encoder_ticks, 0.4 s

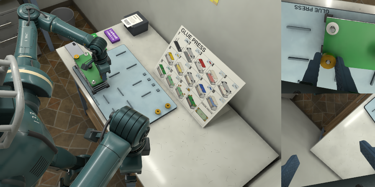R joints 147 22 -115 84 -39 98 -127, 404 -103 436, 0 0 -100, 0 100 0, 110. L joints 42 102 -55 123 -89 75 -132, 299 435 105, 0 0 -100, -41 91 0, 26. Torso joints 389. Base. Camera 394 -297 1054, 7 54 -84, 100 -8 4
3720,2303,741,2999,1599,3168,605,110,2532,3211,1425,3452,1038,2904,546,26,389,0,0,2048

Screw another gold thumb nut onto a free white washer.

3720,2303,741,2999,1599,3168,605,110,2534,3213,1429,3453,1043,2909,540,41,389,0,0,2048
